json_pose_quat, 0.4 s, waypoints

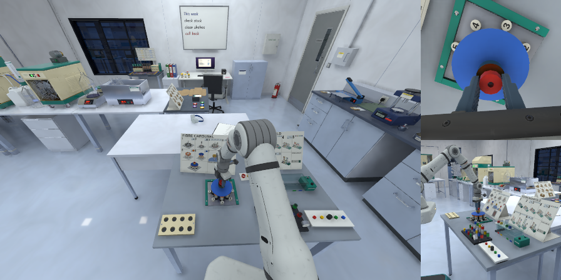R 546 260 120, -1 1 -100, -69 -73 0, 31. Base. Camera 7 175 857, 77 22 -60, 28 -96 0
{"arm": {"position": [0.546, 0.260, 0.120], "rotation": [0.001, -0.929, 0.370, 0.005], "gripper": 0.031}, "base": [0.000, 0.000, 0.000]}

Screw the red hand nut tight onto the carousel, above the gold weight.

{"arm": {"position": [0.548, 0.259, 0.119], "rotation": [0.000, -0.668, 0.744, 0.001], "gripper": 0.018}}
